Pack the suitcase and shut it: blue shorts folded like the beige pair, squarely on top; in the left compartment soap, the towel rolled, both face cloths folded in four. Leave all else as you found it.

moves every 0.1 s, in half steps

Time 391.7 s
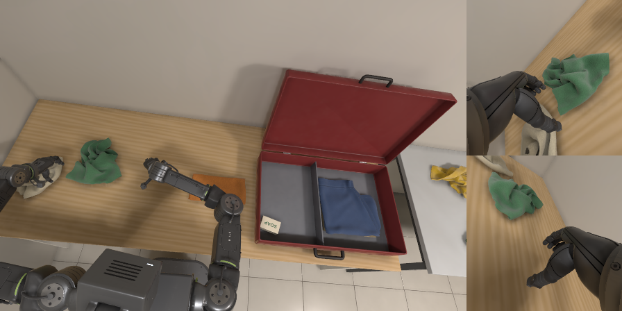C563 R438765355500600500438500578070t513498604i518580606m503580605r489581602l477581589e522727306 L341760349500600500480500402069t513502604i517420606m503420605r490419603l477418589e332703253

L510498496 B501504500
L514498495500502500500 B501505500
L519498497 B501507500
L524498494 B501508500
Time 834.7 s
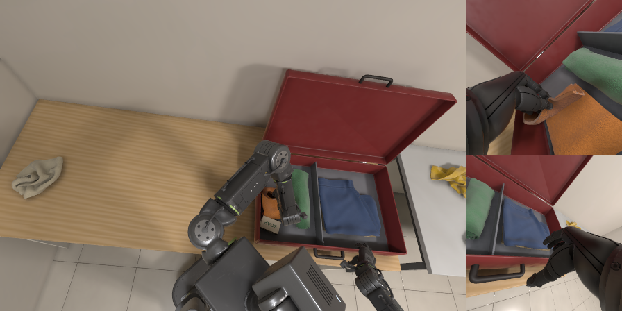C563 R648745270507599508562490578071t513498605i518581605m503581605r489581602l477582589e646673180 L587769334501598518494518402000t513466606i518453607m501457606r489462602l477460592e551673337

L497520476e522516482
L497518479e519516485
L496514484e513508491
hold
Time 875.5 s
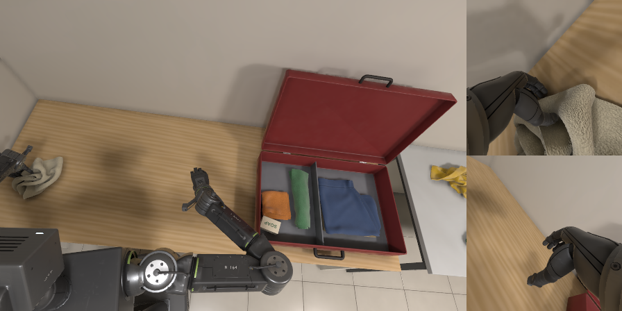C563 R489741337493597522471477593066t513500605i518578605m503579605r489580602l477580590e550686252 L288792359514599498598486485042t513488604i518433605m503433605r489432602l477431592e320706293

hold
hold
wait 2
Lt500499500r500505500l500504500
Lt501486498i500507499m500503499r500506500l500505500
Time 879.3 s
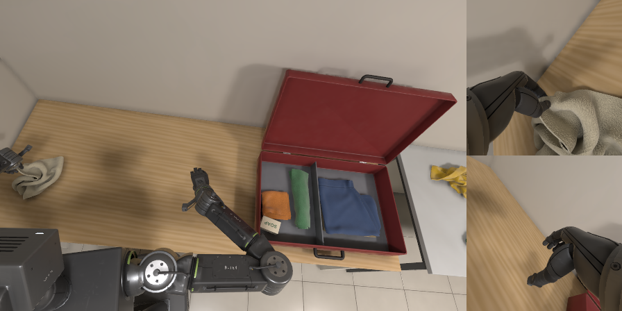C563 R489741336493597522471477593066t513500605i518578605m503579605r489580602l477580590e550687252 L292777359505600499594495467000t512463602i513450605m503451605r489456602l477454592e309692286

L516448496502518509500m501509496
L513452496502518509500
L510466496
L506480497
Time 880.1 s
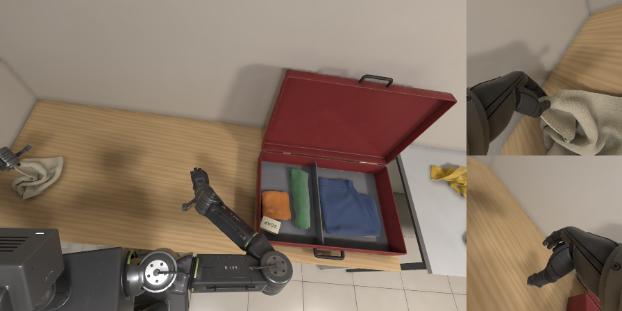C563 R489741337494597522471477593066t513500605i518578605m503579605r489580602l477580590e550687252 L294769359500600500590500457000t513463602i514449605m503451605r489456602l477455592e306687283

hold
L510482496501510501500
L520464492503518503500
L530448491503524503500
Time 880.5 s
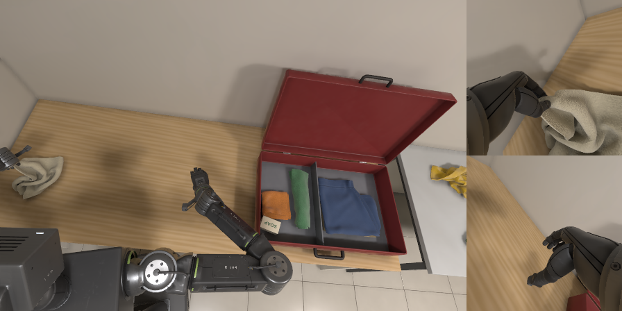C563 R489741337494597522471477593066t513500605i518578605m503579605r489580602l477580590e550687252 L296765358499600501588501452000t513463602i514449605m503451605r489456602l477455592e305685281

L533442491503526503500
L533442491503526503500
L533442491503528503500
L533442491503528503500
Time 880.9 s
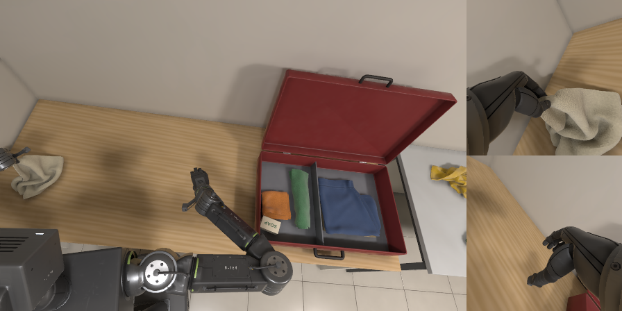C563 R489741337493597522471477593066t513500605i518578605m503579605r489580602l477580590e550687252 L301756357497600503580504440000t513462602i514449605m503451605r489456602l477455592e301681276

L533442491504526504500e486472470
L534444490503526503500
L536444492503526503500
L537444493503528503500
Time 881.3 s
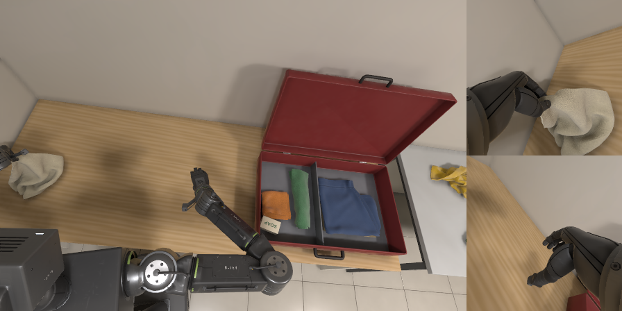C563 R489741337493597522471477593066t513500605i518578605m503579605r489580602l477580590e550687252 L307747356495600505570507429000t513462602i514449605m503451605r489456602l477455592e299677271

L538444494504526504500
L545446496506526503500
L551446496504524502500
L559448500504522502500
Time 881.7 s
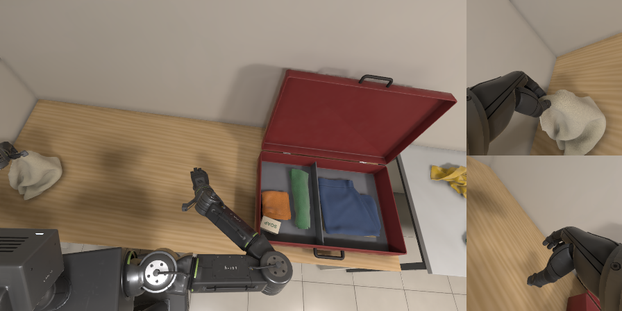C563 R489741337494597522471477593066t513500605i518578605m503579605r489580602l477580590e550687252 L314738356494599508558510420000t514462602i514449605m503451605r489456602l477455592e298675268

L562450500504520502500e504478504
L565452500504520502500
L566450501504520502500
L566450501504522502500
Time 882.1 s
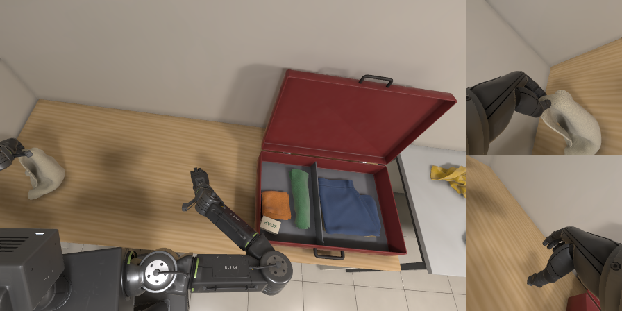C563 R489741337494597522471477593066t513500605i518578605m503579605r489580602l477580590e550687252 L324731356494599511549513414000t514462602i513449605m503451605r489456602l477455592e298672268

L566450501504522502500i503519492
L565450500506522503500
L565452500506520503500
L565452500506520503500
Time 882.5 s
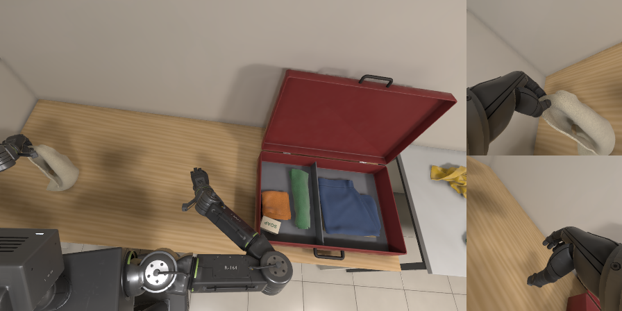C563 R489741337494597522471477593066t513500605i518578605m503579605r489580602l477580590e549687252 L335723357494599515538516409000t514462601i513449605m503451605r489456602l477455592e299669270

L566450501506522500500e512476516
L565450503506522500500
L565450503504522502500
L565454503504520502500
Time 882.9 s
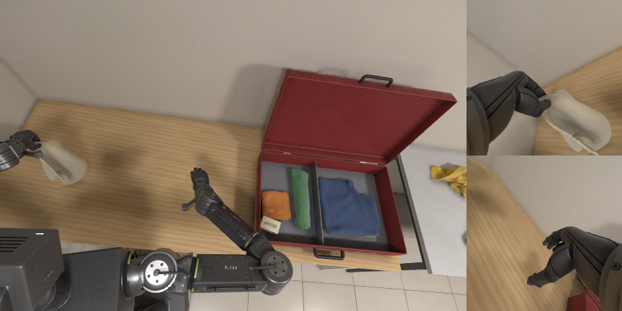C563 R489741337494597522471477593066t513500605i518578605m503579605r489580602l477580590e549687252 L346715357495598518527519406000t514462601i513449605m503452605r489456602l477455592e301665272

L565456503504520502500
L566462507506518500500
L566468510506518500500e521480529
L565472514506516500500e526478534
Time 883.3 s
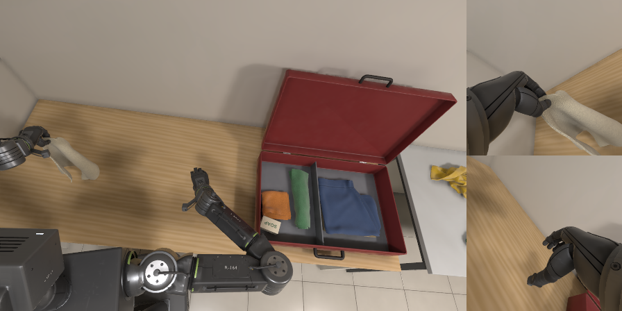C563 R489741337494597522471477593066t513500605i518578605m503579605r489580602l477580590e550687252 L357709359496598521517522404000t515462601i513449605m503452605r489456602l477455592e304662277

L564478517506516500500e527482535
L564478517506514500500e528486537
L564480517506514500500e531486537
L564480517504514499500e534484537
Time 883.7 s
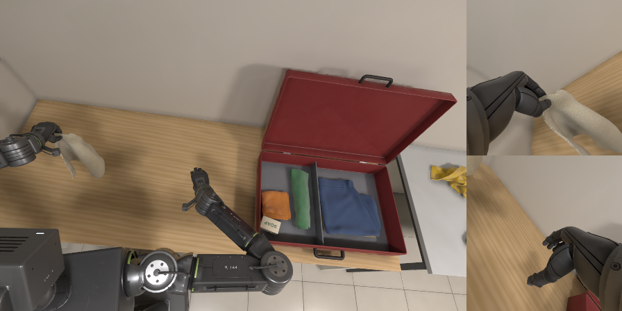C563 R489741337494597522471477593066t513500605i518578605m503579605r489580602l477580590e549687252 L367706362498597524509524403000t515462601i513449605m503452605r489456602l477455592e309659282

L564480517504514499500
L566480518507514499500
L566480518507514499500
L563480518507514499500
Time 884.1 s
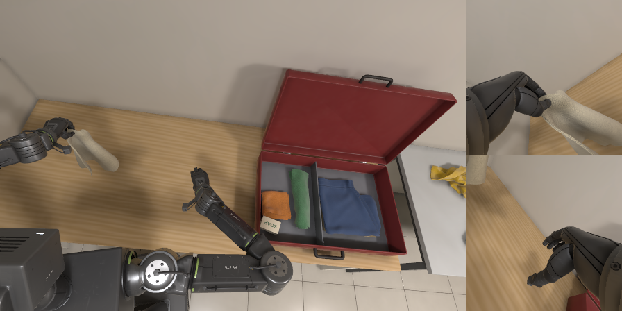C563 R489741337494597522471477593066t513500605i518578605m503579605r489580602l477580590e550687252 L378703365500596527502527404000t515462601i513449605m503452605r489456602l477455592e314657288

L564480517506514500500
L564480517506516500500e537488531
L564480517506516500500e540488531
L564480517507516499500e540488529
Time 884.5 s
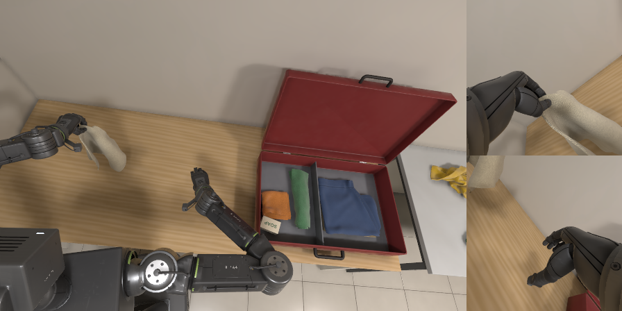C563 R489741337493597522471477593066t513500605i518578605m503579605r489580602l477580590e550686252 L389700369502596529493530405000t515461601i513449605m503452605r489456602l477455592e321655293

L563480518507514499500
L563480518506514497500
L563480518504514499500
L563480518506514500500
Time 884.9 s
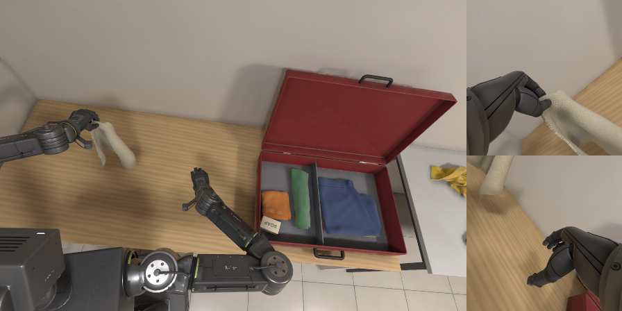C563 R489741337494597522471477593066t513500605i518578605m503579605r489580602l477580590e550687252 L400697372505595532486532406000t515461601i513449605m503452605r489456602l477455592e327654298

L560480515506514500500
L544486509
L522492504
hold
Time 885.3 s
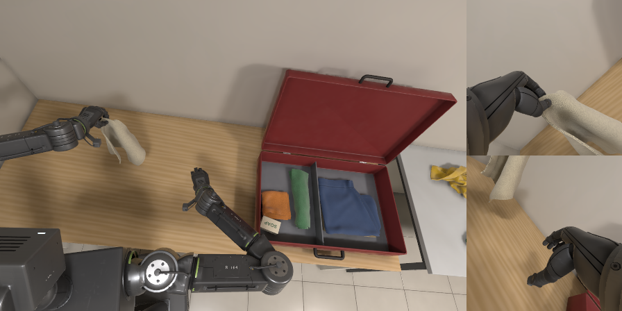C563 R489741337493597522471477593066t513500605i518578605m503579605r489580602l477580590e550687252 L407695374506594533481534408000t515461601i513449605m503452605r489456602l477455592e332654301

hold
hold
hold
hold
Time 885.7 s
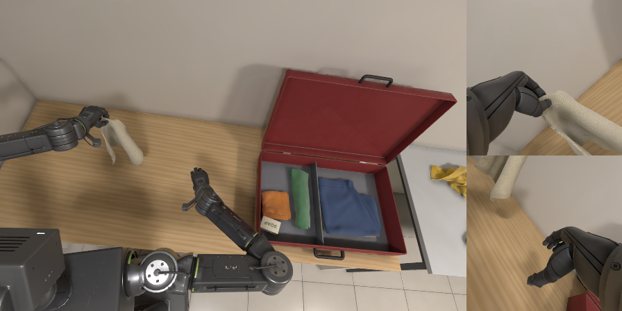C563 R489741337493597522471477593066t513500605i518578605m503579605r489580602l477580590e550687252 L407695374507594533481534408000t515461601i513449605m503452605r489456602l477455592e333654301

L496498496
hold
L494498497
hold
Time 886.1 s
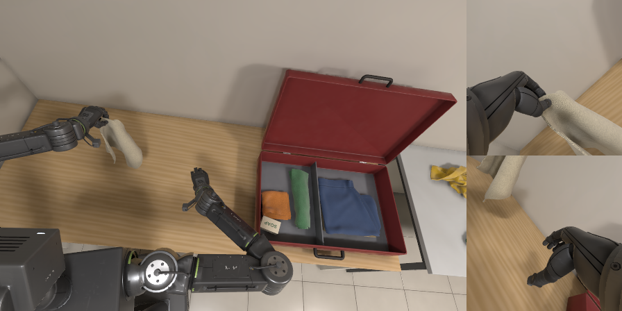C563 R489741337493597522471477593066t513500605i518578605m503579605r489580602l477580590e550687252 L406695374507594533481534408000t515461601i513449605m503452605r489456602l477455592e332654301

hold
hold
hold
hold
